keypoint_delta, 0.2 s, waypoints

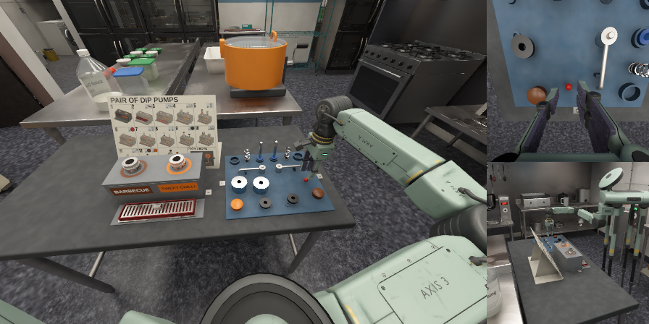R 246 466 440, -1 100 0, -9 0 100, 31. Base. Camera 1336, 0 69 72, 100 0 0

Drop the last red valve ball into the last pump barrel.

R501512500502500500502500500
